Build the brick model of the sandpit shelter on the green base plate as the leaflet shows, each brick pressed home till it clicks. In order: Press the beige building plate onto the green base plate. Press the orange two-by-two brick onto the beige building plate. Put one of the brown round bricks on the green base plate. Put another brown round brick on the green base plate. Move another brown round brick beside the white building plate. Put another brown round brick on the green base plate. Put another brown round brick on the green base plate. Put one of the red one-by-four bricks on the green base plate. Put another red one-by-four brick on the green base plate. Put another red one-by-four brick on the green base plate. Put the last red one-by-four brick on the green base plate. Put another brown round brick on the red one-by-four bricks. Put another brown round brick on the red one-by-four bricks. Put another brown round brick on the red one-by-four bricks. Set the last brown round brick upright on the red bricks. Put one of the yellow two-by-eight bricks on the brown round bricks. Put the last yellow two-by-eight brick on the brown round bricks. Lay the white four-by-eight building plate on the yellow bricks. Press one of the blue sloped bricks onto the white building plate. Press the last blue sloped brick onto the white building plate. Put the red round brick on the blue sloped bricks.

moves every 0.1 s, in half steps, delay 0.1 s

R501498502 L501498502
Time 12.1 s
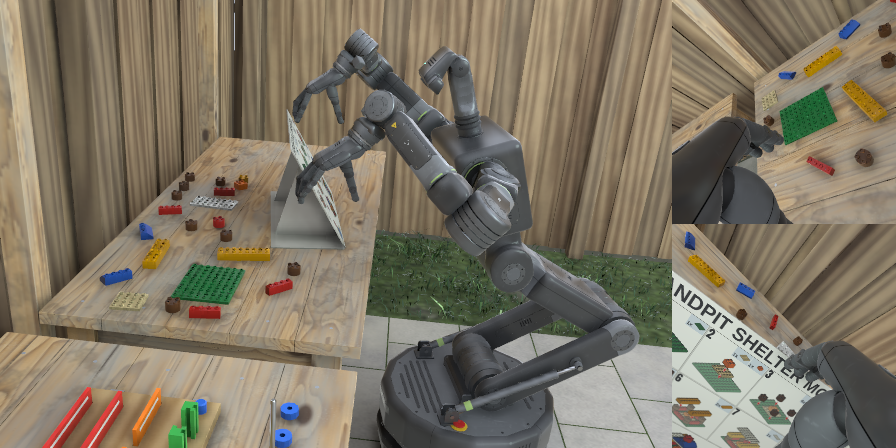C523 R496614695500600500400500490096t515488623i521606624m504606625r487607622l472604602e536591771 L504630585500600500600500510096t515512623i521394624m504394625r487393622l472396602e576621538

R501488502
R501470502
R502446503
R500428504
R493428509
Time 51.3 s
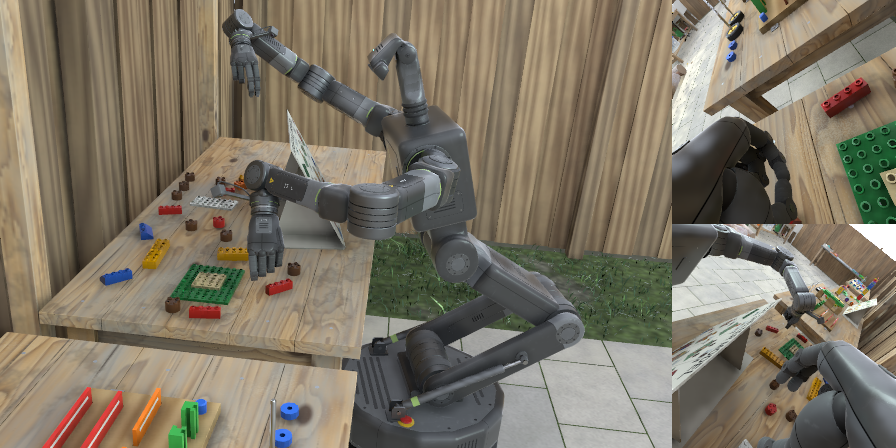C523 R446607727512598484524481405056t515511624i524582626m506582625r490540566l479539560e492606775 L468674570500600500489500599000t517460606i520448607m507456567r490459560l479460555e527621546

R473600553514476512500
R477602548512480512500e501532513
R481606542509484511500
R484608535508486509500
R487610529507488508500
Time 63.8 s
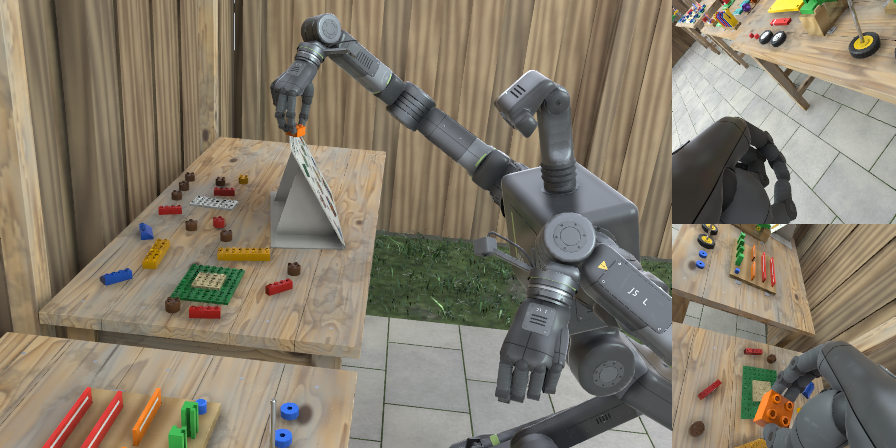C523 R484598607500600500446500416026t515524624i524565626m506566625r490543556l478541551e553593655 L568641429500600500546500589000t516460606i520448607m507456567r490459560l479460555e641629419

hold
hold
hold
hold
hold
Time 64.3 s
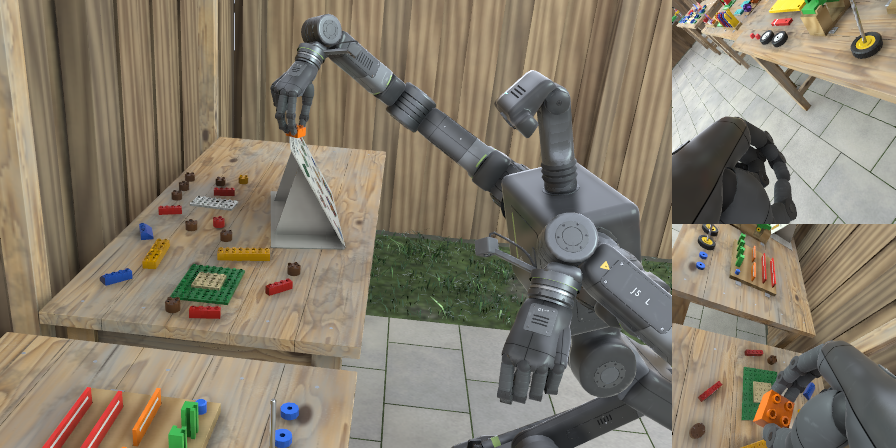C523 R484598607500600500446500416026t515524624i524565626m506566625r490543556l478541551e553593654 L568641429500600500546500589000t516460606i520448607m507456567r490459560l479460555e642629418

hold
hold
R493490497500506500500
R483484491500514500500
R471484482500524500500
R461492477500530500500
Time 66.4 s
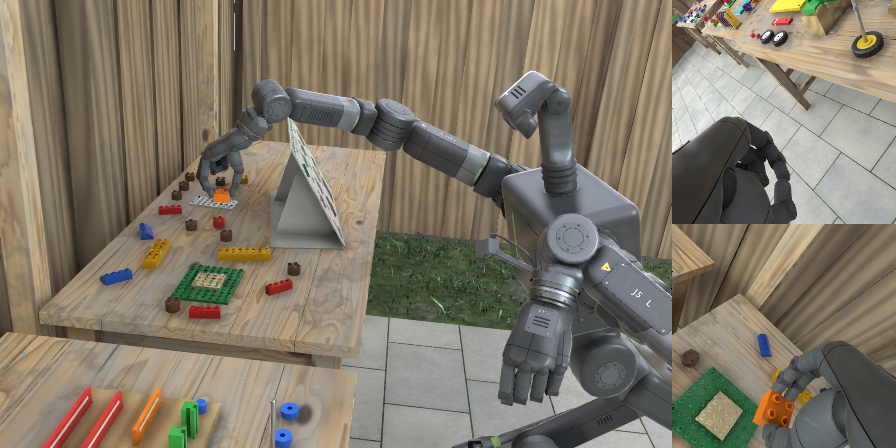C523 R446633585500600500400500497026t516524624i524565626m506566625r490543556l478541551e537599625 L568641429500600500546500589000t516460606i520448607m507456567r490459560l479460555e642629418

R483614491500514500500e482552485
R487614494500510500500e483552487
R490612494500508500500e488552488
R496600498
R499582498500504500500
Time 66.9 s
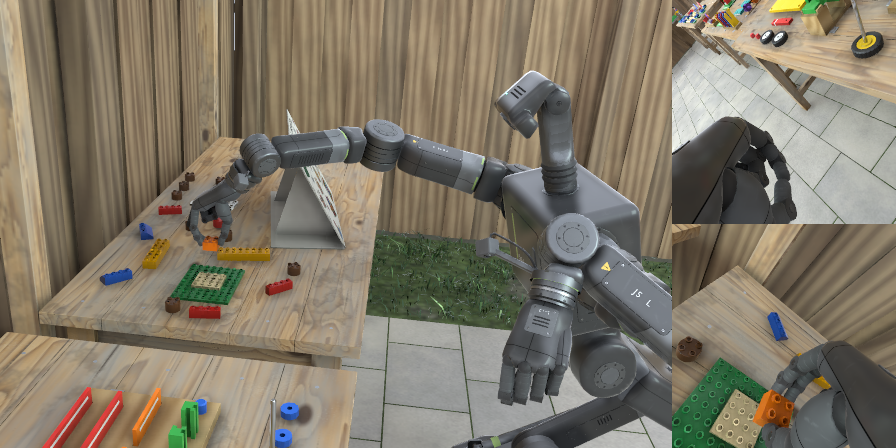C523 R441660582500600500400500509026t516524624i524565626m506566625r490543556l478541551e533611622 L568641429500600500546500589000t516460606i520448607m507456567r490459560l479460555e642629418

R499556503
R501538502
hold
R503506501
R502498503
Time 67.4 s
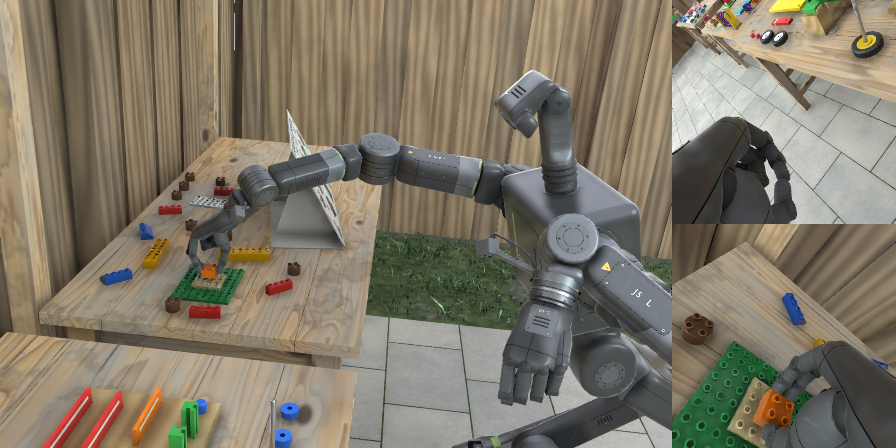C523 R441674581500600500401500511026t516524624i524565626m506566625r490543556l478541551e532618621 L568641429500600500546500589000t516460606i520448607m507456567r490459560l479460555e642629418

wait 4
R502496503
hold
hold
R501498502
hold
Rt502526492
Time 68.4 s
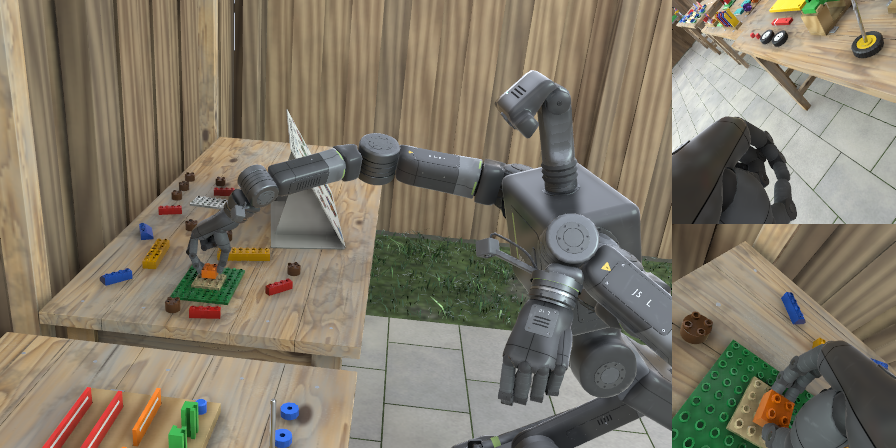C523 R441674582500600500401500511026t516524624i524565626m506566625r490543556l478541551e532618621 L568641429500600500546500589000t516460606i520448607m507456567r490459560l479460555e642629418

R501500502498500501500
R498502504497502502500
R496504505495504503500
R498502504
R501502502
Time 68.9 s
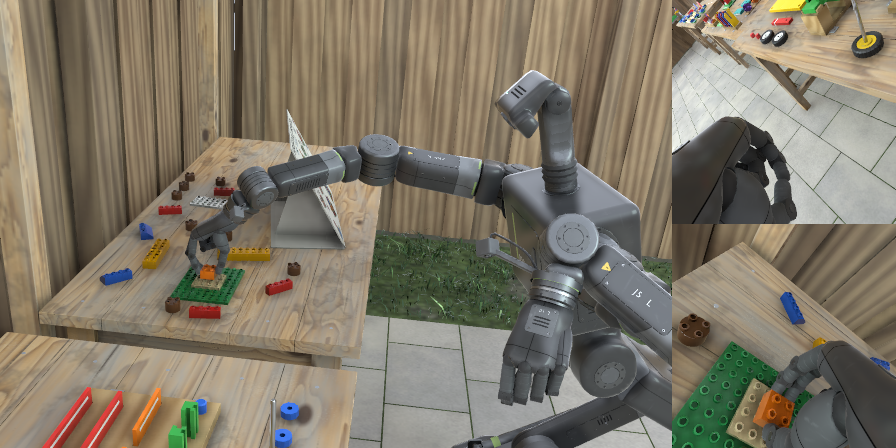C523 R440675582499600498401499512026t515524624i524565626m506566625r490543556l478541551e532619622 L568641429500600500546500589000t516460606i520448607m507456567r490459560l479460555e642629418

R503504501
R503508501
R501508502
R501508502
R502514503
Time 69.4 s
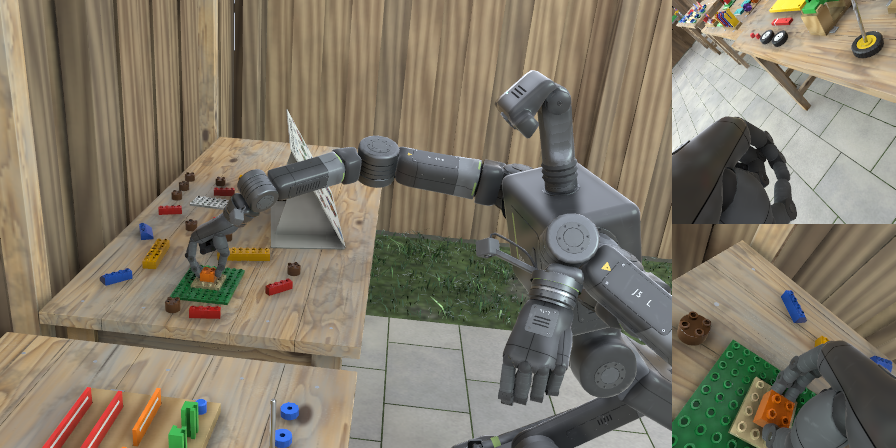C523 R440677582499600498401499512026t515524624i524565626m506566625r490543556l478541551e532619622 L568641429500600500546500589000t516460606i520448607m507456567r490459560l479460555e642629418

R502520503
R502526503
R503526501
Rt502526492m499490497
hold
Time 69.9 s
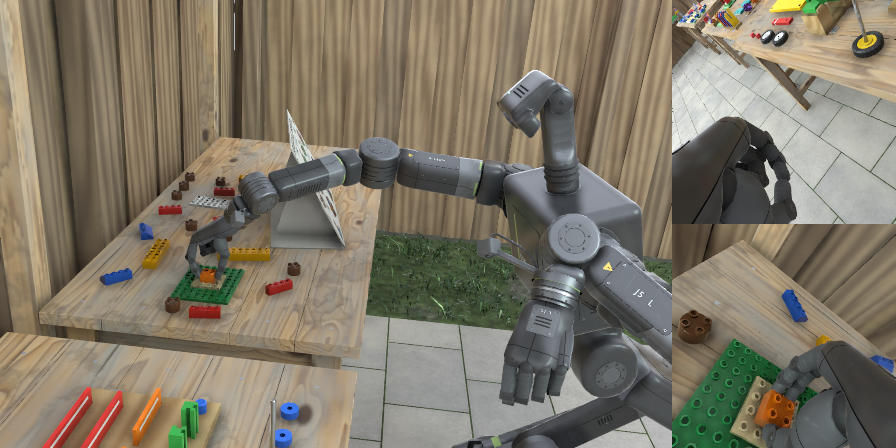C523 R440678582498600497401498512026t515524624i524565626m506565625r490543556l478541551e532621622 L569641429500600500546500589000t516460606i520448607m507456567r490459560l479460555e642629418

Ri498486496m500489496
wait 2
R502512503t501513497i499493498m500494498
R504504502501498497500t499500500i499500500m499500500
R504502502t500499500i500501500m499501500
R504498502t500499500i500502500m499502500
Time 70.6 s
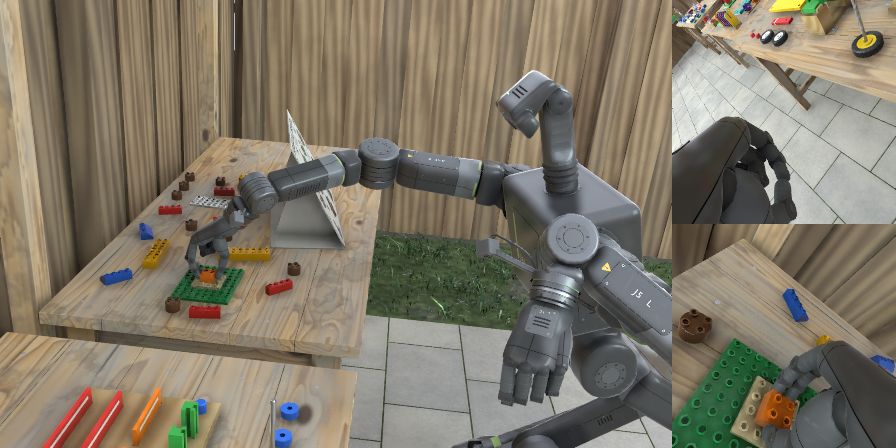C523 R440678582499600497401499512028t515523624i524566626m506566625r490543556l478541551e532621621 L568641429500600500546500589000t516460606i520448607m507456567r490459560l479460555e642629418

R504486502t500499500i500502500m500502500
R504472502t500498500i500503500m500503500e500482496
R503448501t500493500i500510500m501508500r500498503l500499503e502470496
R505430501t500494500i500509500r500497504
R508410502t500498500r500498506l501498506
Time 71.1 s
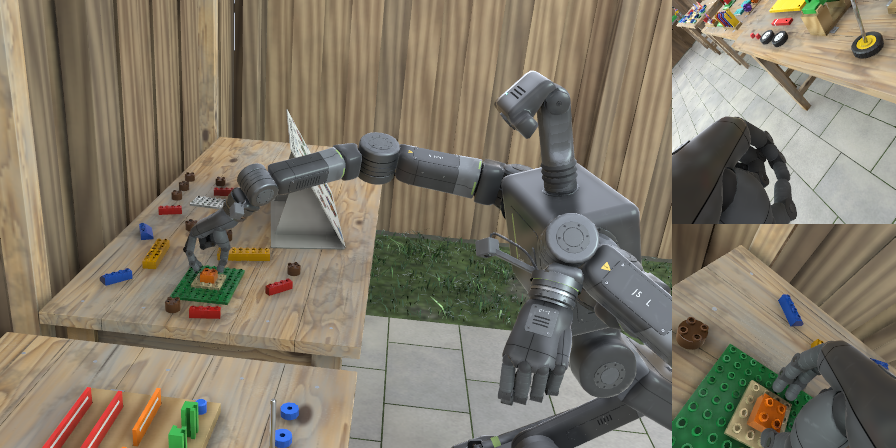C523 R440672582499600497401500512040t515518624i524573626m506573625r490542558l478541552e532617622 L568641429500600500546500589000t516460606i520448607m507456567r490459560l479460555e642629418

R509396504i500501500
R514390504l500500503
R519392505m500501500r500500502l500500502e513446499
R527394507502500499500r500500502
R535396507r500500502
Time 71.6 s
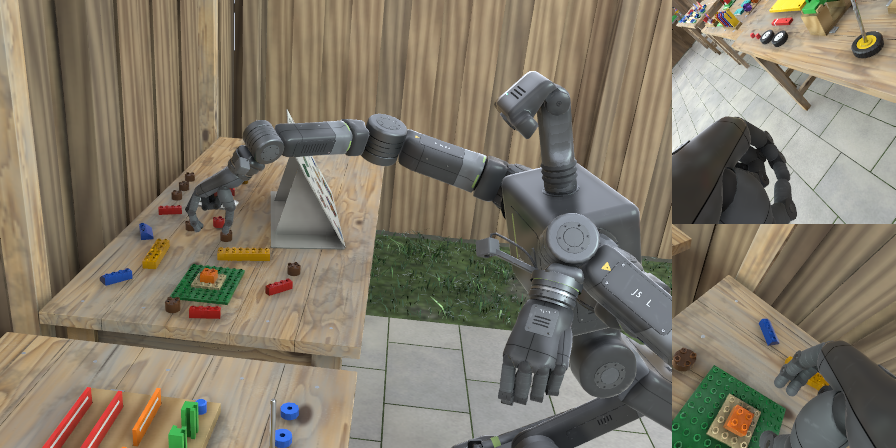C523 R443648582499600498401499512044t515517624i524576626m506576625r490540564l478539558e535606623 L568641429500600500546500589000t516460606i520448607m507456567r490459560l479460555e642629418

R546400507r500500502l501500501
R556406511
R568416513502500499500
R576428515e537452548
R575450513502500499500
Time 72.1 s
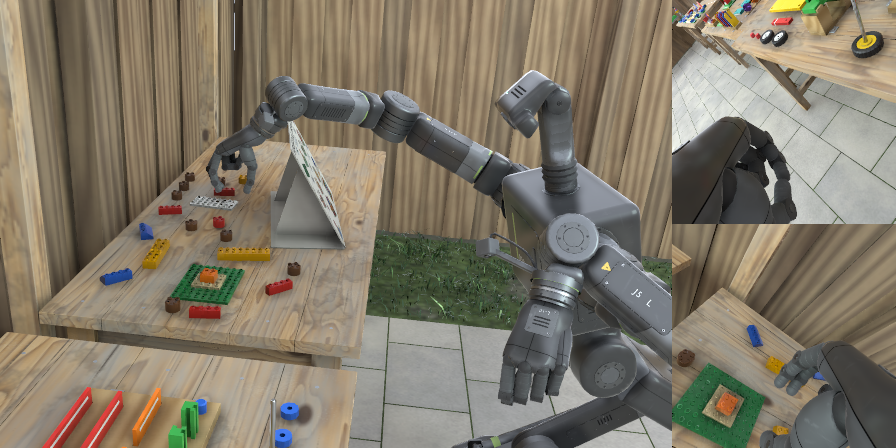C523 R455625584499600499401499512044t515517624i524576626m506577625r490540566l479539559e541594629 L568641429500600500546500589000t516460606i520448607m507456567r490459560l479460555e642629418

R565470512
R542490508
hold
hold
R501498502
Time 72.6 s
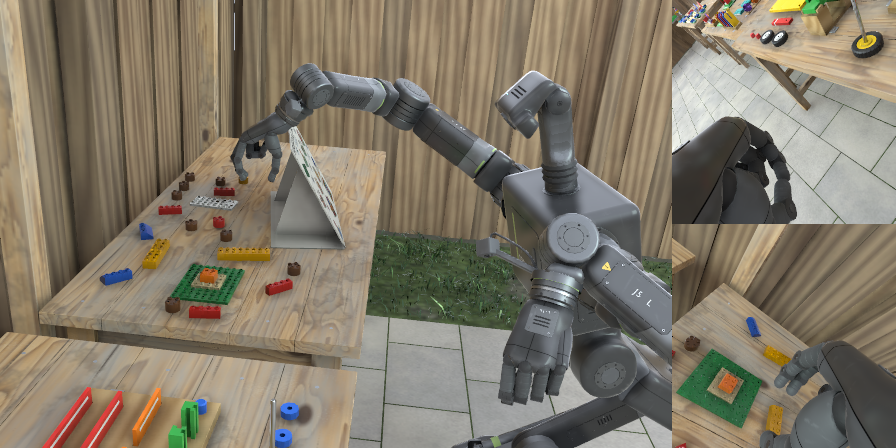C523 R466620586499600499401500512044t515517624i524576626m506577625r490540566l479539559e547589638 L568641429500600500546500589000t516460606i520448607m507456567r490459560l479460555e642629418

hold
B501497500
B505489500
B511476501
B517464501
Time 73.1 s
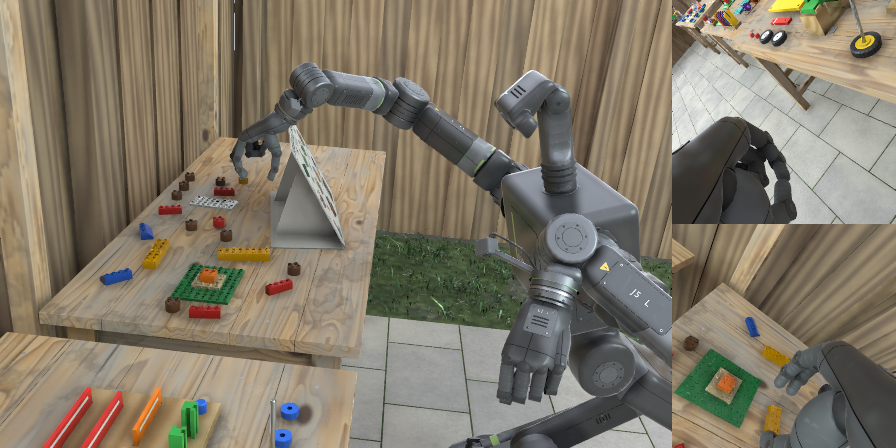C523 R465619588499600500401499512044t515517624i524576626m506577625r490540566l479539559e546589640 L568641430500600501546499589000t516460606i520448607m507456567r490459560l479460555e641629420

B521453501
R499500505 B525445500
B527440501
B527439501
B526441502
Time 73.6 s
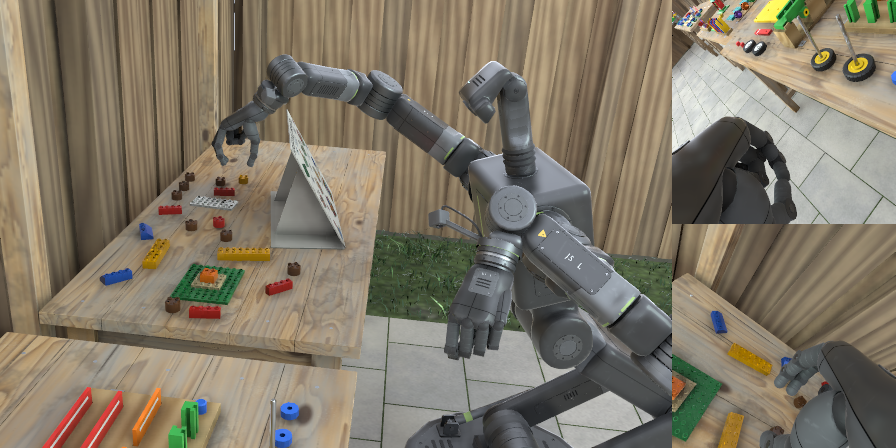C523 R450620613500600499401500512044t515517624i524576626m506577625r490540566l479539559e533589662 L553641456500600500546500589000t516460606i520448607m507456567r490459560l479460555e628629442

B524447501
B522453501
B517462500
B512474501
B506487500
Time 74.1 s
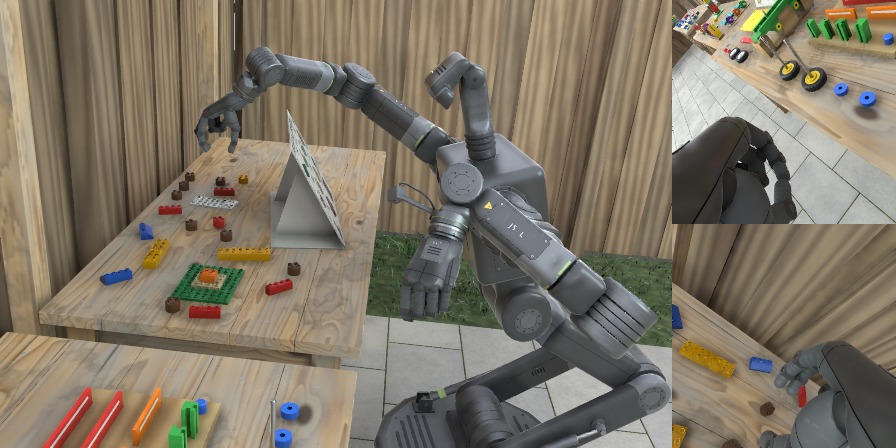C523 R437621636500600499401500511044t515517624i524576626m506577625r490540566l479539559e518588686 L540640479500600500546500589000t516460606i520448607m507456567r490459560l479460555e615629467

B504493498
B507488492
B514476486
B521463479
B527452473
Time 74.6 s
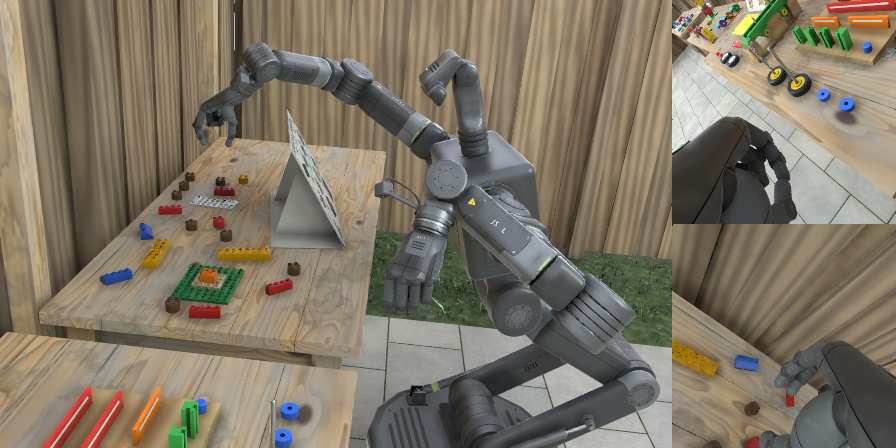C523 R433619646499600500401499514044t515517624i524576626m506577625r490540566l479539559e515588695 L533641487500600501548499588000t516460606i520448607m507456567r490459560l479460555e607629474

B531445469
R501498502500500500500 B533442468
B533442467
B531445468
B528449470
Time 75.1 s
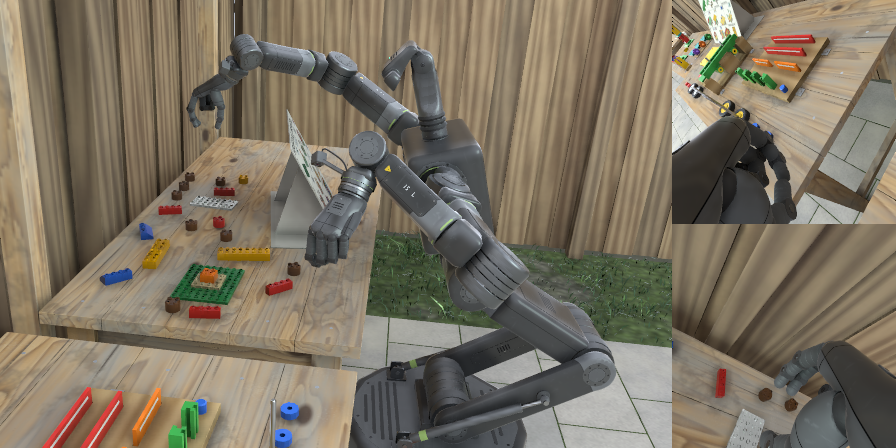C523 R420621694500600500403500525044t515517624i524576626m506577625r490540566l479539559e507589731 L501641525500600500557500582000t516460606i520448607m507456567r490459560l479460555e576629501

B524456475
B519467481
B513479487
B506491494
hold
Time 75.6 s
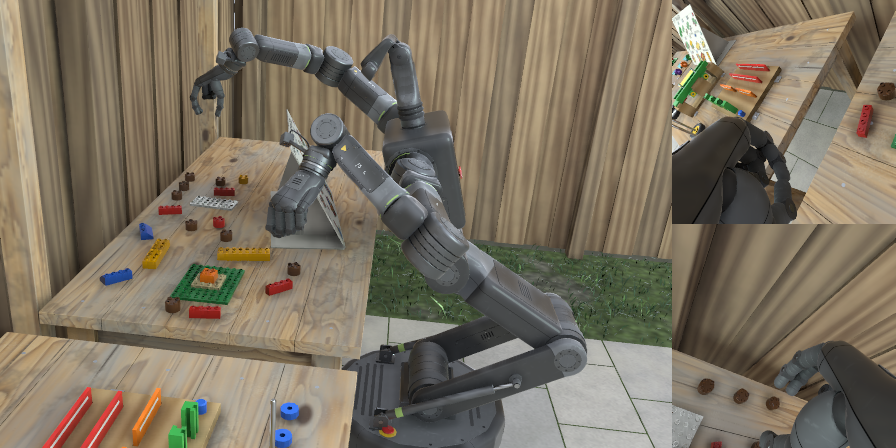C523 R415621725500600499405500532044t515517624i524576626m506577625r490540566l479539559e505588758 L484640550500600500563500578000t516460606i520448607m507456567r490459560l479460555e555629524

hold
hold
hold
hold
hold
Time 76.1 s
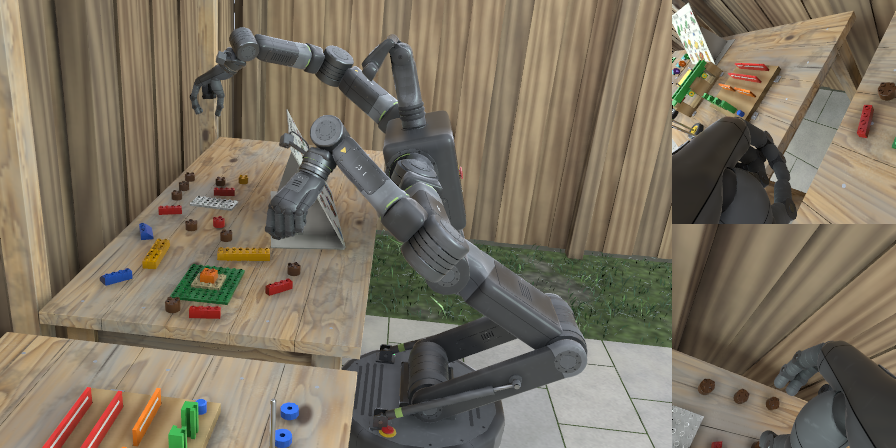C523 R415620724500600500405500532044t515517624i524576626m506577625r490540566l479539559e505589758 L484641549500600500563500578000t516460606i520448607m507456567r490459560l479460555e554629524

hold
hold
Lt501500500i500500501m500500501
Lt501507508i498488512m499502512r500500501
Lt499527518i499467519m498491536r500500502l500500501
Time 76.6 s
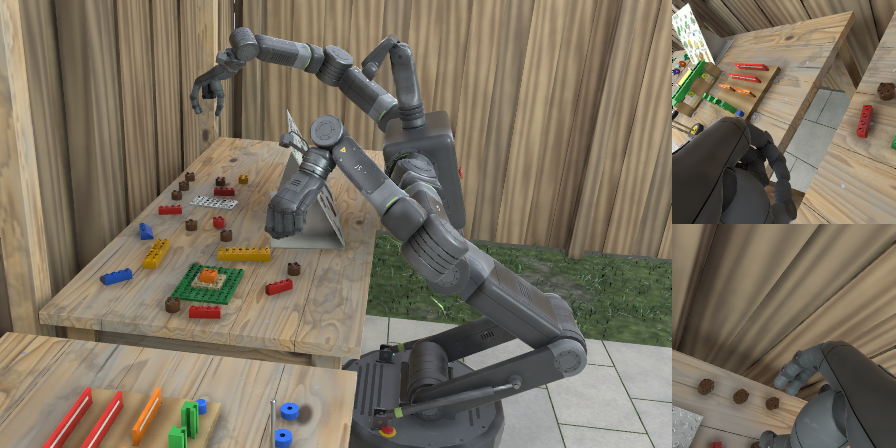C523 R415620724500600500405500532044t515517624i524576626m506577625r490540566l479539559e505589758 L484641549500600500563500578000t517460606i520448609m506456569r490459560l479460555e554629524

Lt497544517i503454514m499463552r500501503l500500502
Lt497540508i505461503m500439541r500502504
Lt500526499m502448519l500500502
Lt500512498i502492498r500500502
Lm501491499l500500502
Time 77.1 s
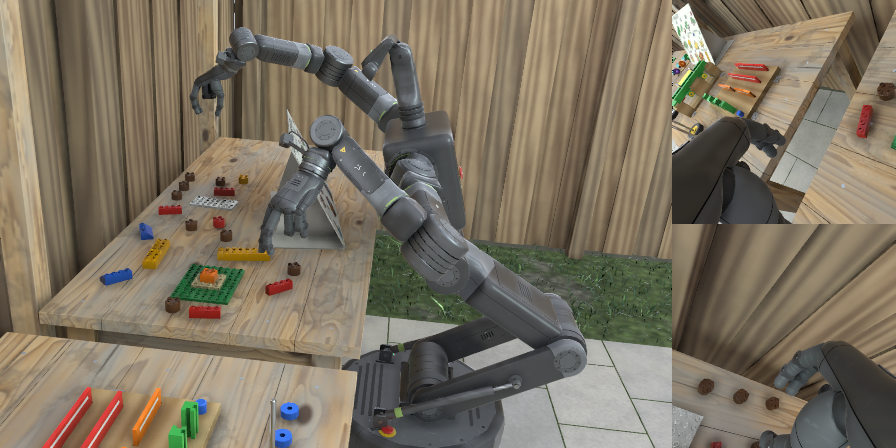C523 R415620724500600500405500532044t515517624i524576626m506577625r490540566l479539559e505589758 L484641549500600500563500578096t515509624i523395625m506399626r490461565l478460557e554629524

Lm500497500r500499501
hold
L495494503500504500500t500490501i500506501m500506500l501501501
L481486504500510500500t500484502i500511502m500512500
L461482505500518500500t500485501i500512501m500512500
L442486504500526500500t500488500i500511500m500512500
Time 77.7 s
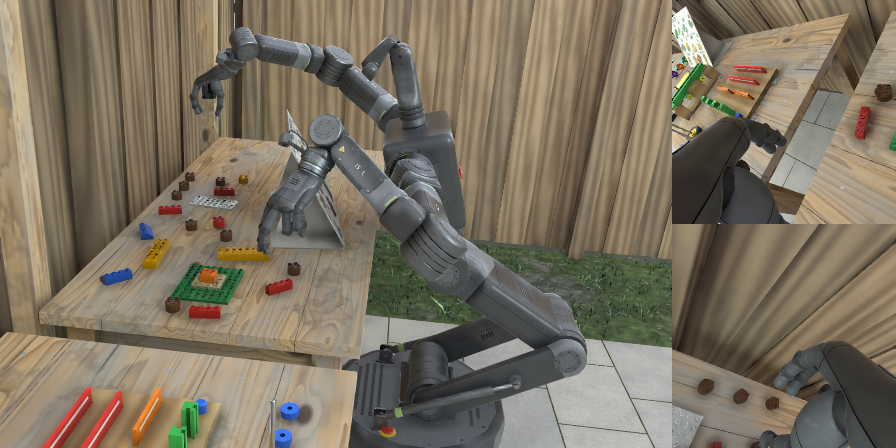C523 R415620724500600500405500532044t515517624i524576626m506577625r490540566l479539559e505589758 L483640549500600500565500576088t515503624i524401626m506400625r490460566l479461559e553629524

R501500502 L429494505498534501500t500490500i500510500m500512500
L420500506498538501500t500494500i500509500m500506500
L415506506499540503500i500504500m500505500
L412512508501542502500i500503500m500503500
L414520507501542502500t501496500i500500499
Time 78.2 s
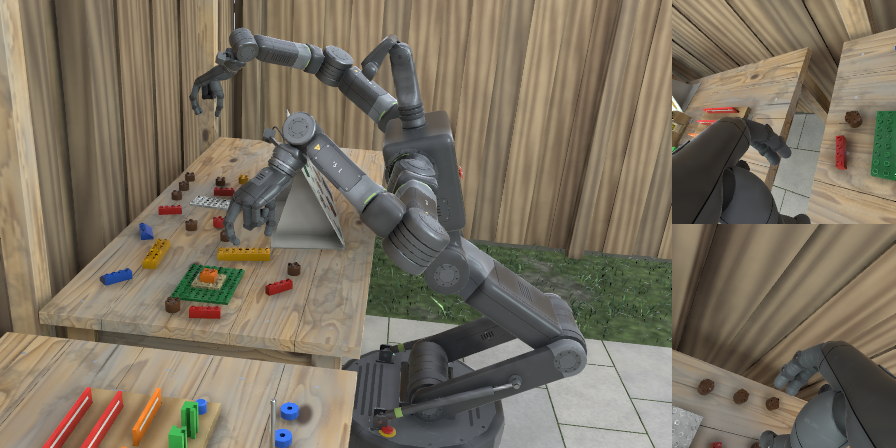C523 R415620724500600500405500532044t515517624i524576626m506577625r490540566l479539559e504589758 L465639550501600500583499555059t515489625i524416626m506415625r490460566l479461559e544626524

L412524508499542503500t500499500i500501500
L414532507499542503500t500496500i500502500m500503500
L414540507499542503500t500502500i500501500m500501500
L415552506501540502500t500502500
L415566506501540502500m500499500
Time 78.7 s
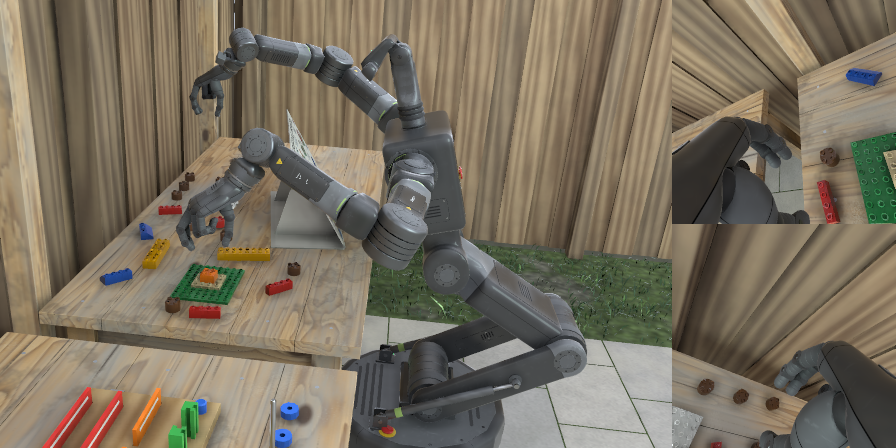C523 R415620724500600500405500532044t515517624i524576626m506577625r490540566l479539559e505589759 L444646552501600500597499523053t515486625i524418626m506419625r490460566l479461559e535625526

L427580506501536502500
L445584505499526503500
L467578503499516503500
R504496502 L485564502e494504501
L497540502
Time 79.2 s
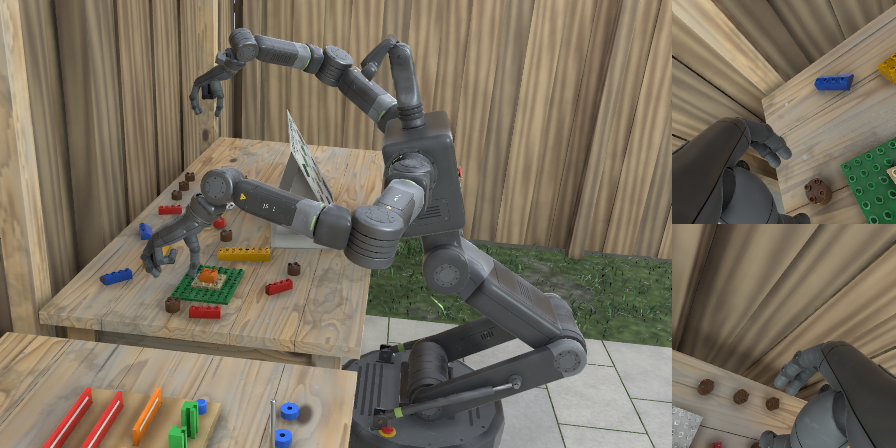C523 R415620724500600500405500532044t515517624i524576626m506577625r490540566l479539559e505589759 L427665553500600500600500498056t515489625i524418625m506418625r490460566l479461559e526627528

L501516502
L501502502500502500500
hold
hold
L503518501t500497500i500503500m500503500
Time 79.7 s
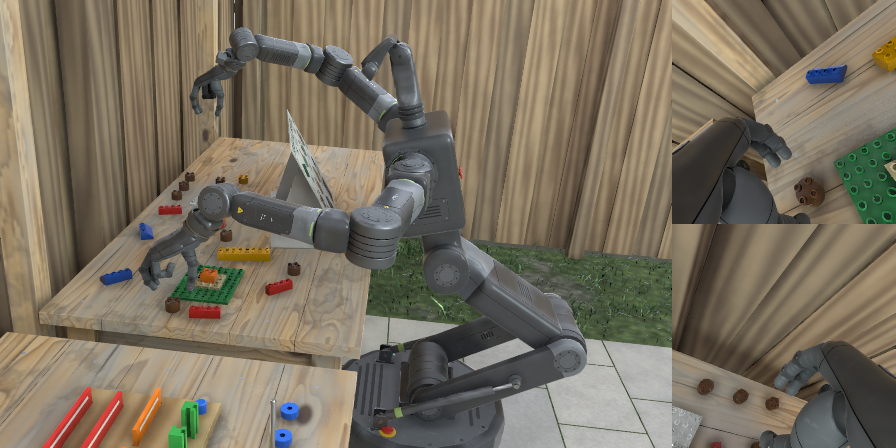C523 R415620724500600500405500532044t515517624i524576626m506577625r490540566l479539559e505588759 L427671553500600500600500496056t515489625i524418625m506418625r490460566l479461559e526627528

L503536501t500495500i500505500m500505500
L503546501t500495500i500505500m500505500
L501538502t500496500i500505500m500505500
L502526503t500496500i500505500m500505500
L502514503t500496500i500505500m500505500
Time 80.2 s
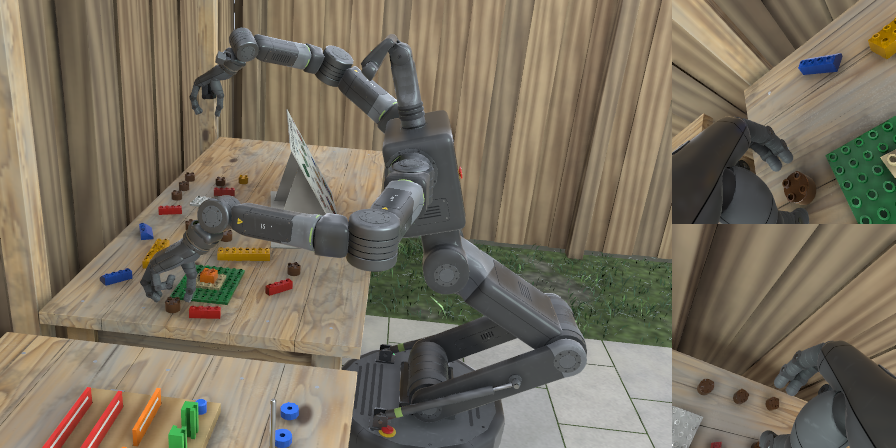C523 R415620724500600500405500532044t515517624i524576626m506577625r490540566l479539559e505588759 L427678553500600500600500496045t515484625i524423625m506424625r490460566l479461559e526628528

L501504502t500496500i500505500m500505500
L503500501t500495500i500505500m500505500
Lt500495500i500505500m500505500
Lt500495500i500505500m500505500
Lt500495500i500505500m500505500
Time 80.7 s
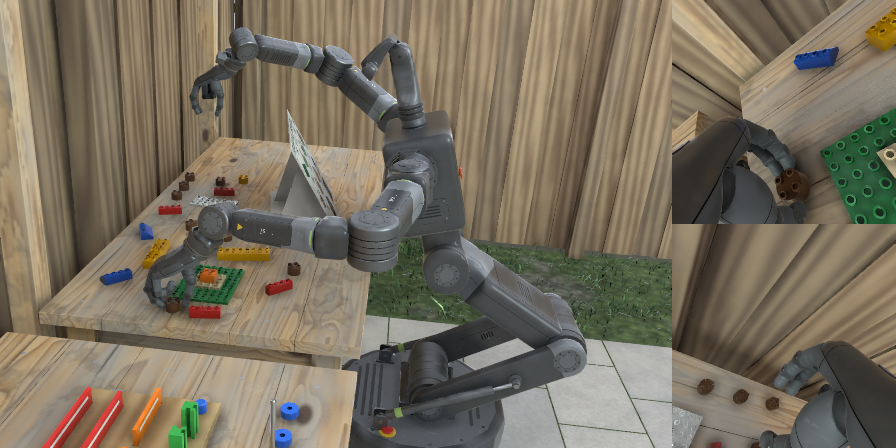C523 R415620724500600500405500532044t515517624i524576626m506577625r490540566l479539559e505588759 L427681553500600500600500496030t515477625i524431625m506432626r490460566l479461559e526629528

Lt500499500i500503500m500503500
Lt500490498i499504499m500504498r500500499l500500499
L501494502t501481494i499507497m500508496r500500497l500500498
L501480502t502474491i499511496m499511495l501500497
L501464506r500500497
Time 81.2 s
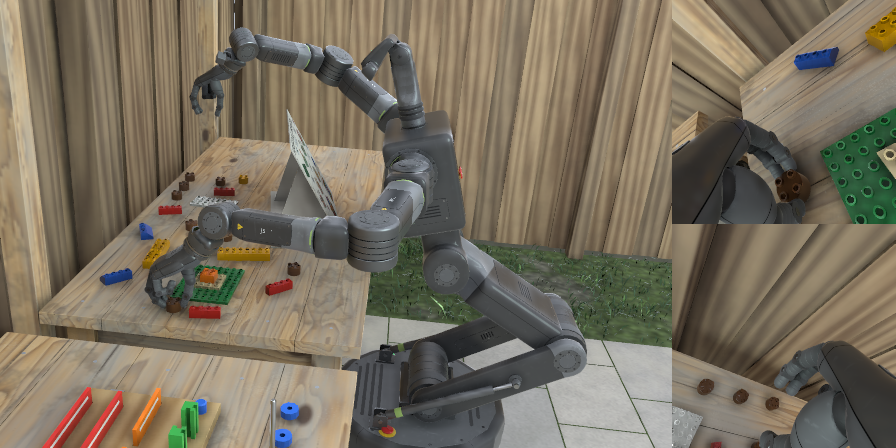C523 R415620724500600500405500532044t515517624i524576626m506577625r490540566l479539559e505588759 L427681553500600500600500496025t515475625i524434625m506435625r490460565l479461558e526629528

L502450522498502501500i498512496m500512495r500500497l501499497
L503444545498506501500t502477493i497513496r500500497
L503454568500510500500r500500497l500500498
L504474581500512500500r500500497l500500498
L503504572500510500500
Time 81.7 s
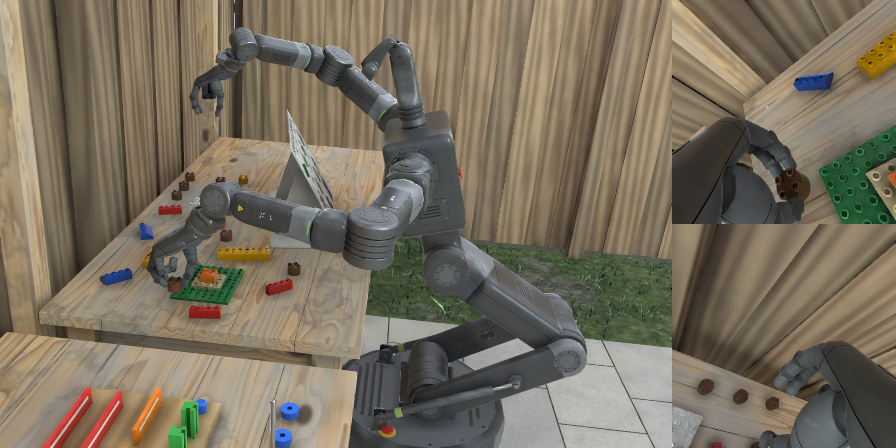C523 R415620724500600500405500532044t515517624i524576626m506577625r490540566l479539559e505588759 L427671560500600500600500493024t515473624i524434625m506435625r490460560l479460554e524628529

L504526554500508500500e479500508
L503534528r500499498l500499499
L501524513
L502512503
Lr499499499l500499499
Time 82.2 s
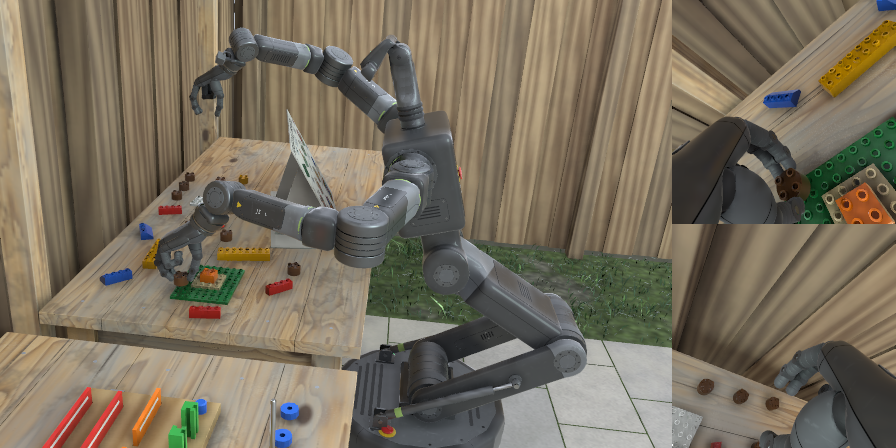C523 R415620724500600500405500532044t515517624i524576626m506577625r490540566l479539559e505589759 L427675571500600500599500487024t515473624i524434625m506435625r490459557l479459552e521628530

hold
hold
L503500501501502502500r500498499
L503504501504504502500
L503508501
L502508499
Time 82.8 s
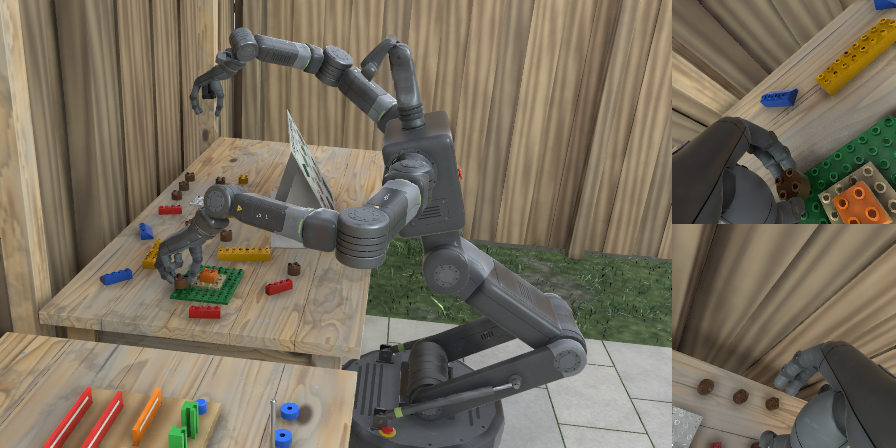C523 R415620724500600500405500532044t515517624i524576626m506577625r490540566l479539559e505589759 L427677571499600501599501486024t515473624i524434625m506435625r490457556l478458551e522628530

L503508501501500502500
L501508502
L501510502
L501514502
L501520502
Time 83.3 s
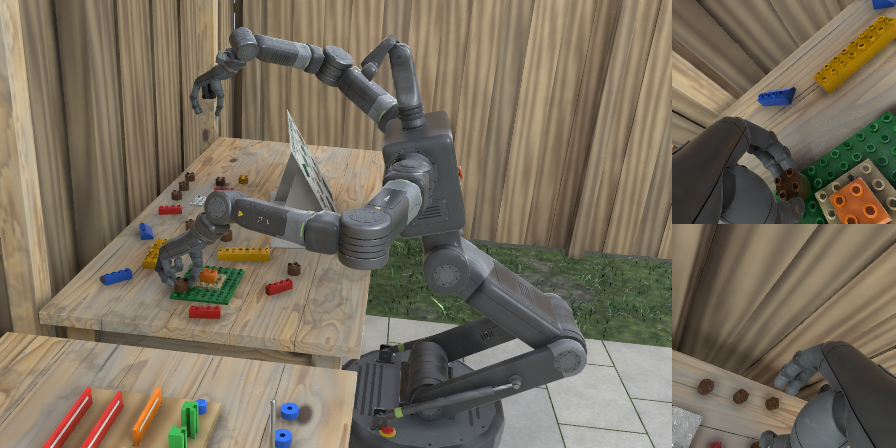C523 R415620724500600500405500532044t515517624i524576626m506577625r490540566l479539559e505589759 L427679571498600502599503485024t515474624i523434625m506435625r490457556l478458551e522629529

L503526501
L503522501
hold
hold
L503510501t501487497i499506499m500505499
L503502501t500499500i500500501m500500501
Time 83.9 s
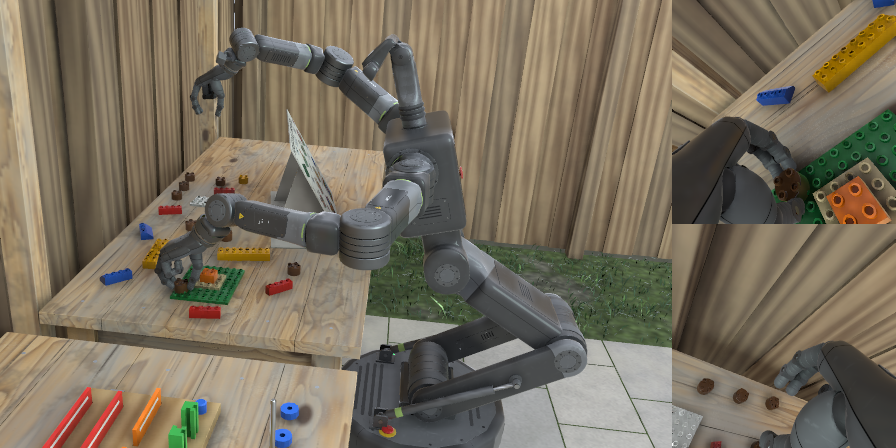C523 R415620724500600500405500532044t515517624i524576626m506577625r490540566l479539559e504589758 L427680571497600503599503485024t515474624i523435625m506436624r490457556l478458551e522629530

L503500501t500501500i500499500m500499500
L504496502t500501500i500499500m500498500
L504486502t500501499i500498499m500498499
L503472505t500502500i500497500m500497500
L502450515t500508500i500491500m500491500r500502504l501502502
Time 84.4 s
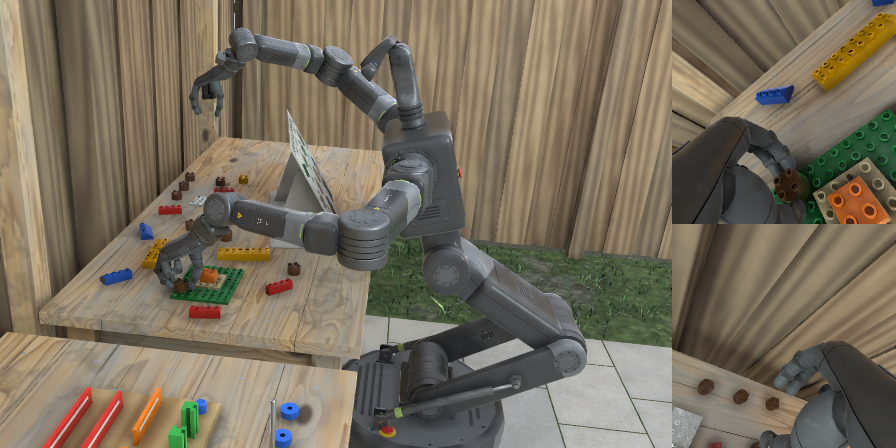C523 R415620724500600500405500532044t515517624i524576626m506577625r490540566l479539559e505589759 L427679571498600502599502485029t515477624i524432625m506433625r490457556l478458551e522629530

L499438533t500512500i500486500m500486500l501503503
L493436562t500510500i500489500m500488500r500502507l500502505
L489444588497500499500m500493501
L488454605l500500502e432486534
L487466608r500500502l501500502e428482540
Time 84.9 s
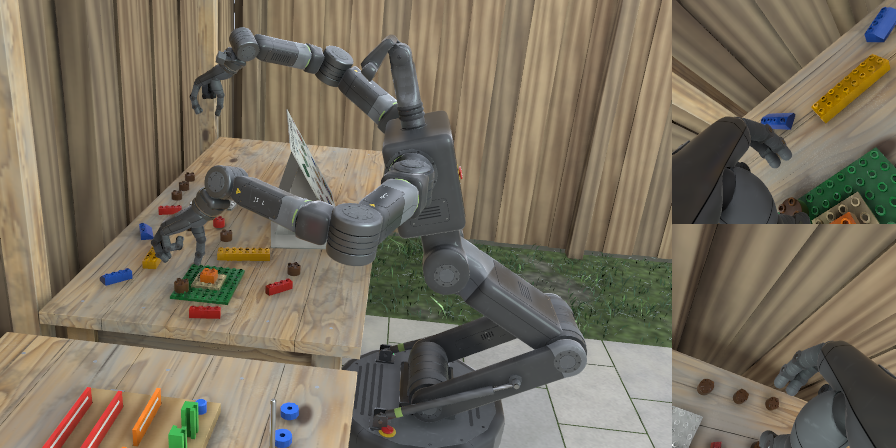C523 R415620724500600500405500532044t515517624i524576626m506577625r490540566l479539559e505589759 L426667581498600502599502485055t515488624i524418625m506418625r490459563l478461556e516627532

L486474610r500500502e427486546
L486480613r500500502l501500502e423486555
L486486613499500498500l500500502
L487490615r500500501
L487494615
